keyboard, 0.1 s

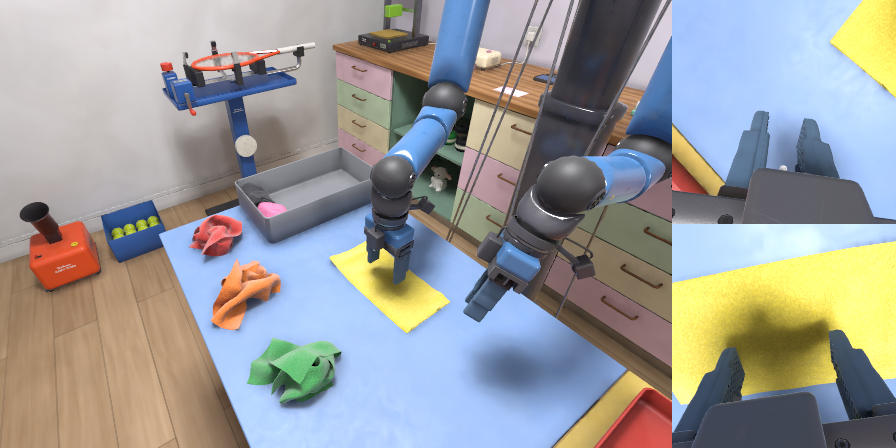R 91 563 569, 0 100 0, -60 0 80, 71. L 207 466 379, -40 91 -13, 37 30 88, 26. Base. Camera 607, -2 62 79, 100 3 0

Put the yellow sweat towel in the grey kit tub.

R> f7
